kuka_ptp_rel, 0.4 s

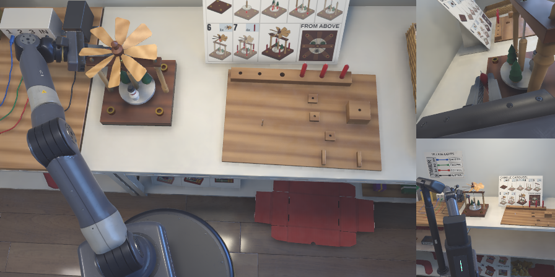R joints -9 53 42 -64 101 100, 639 -107 118, -10 -91 -41, -99 10 1, 12. Torso joints 273. Base. Camera -93 -292 1156, 34 -3 -94, -27 -96 -7

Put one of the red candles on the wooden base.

PTP_REL {A1 -0.08, A2 -0.19, A3 1.54, A4 -0.08, A5 -0.59, A6 1.54}
GRIP(7.7)
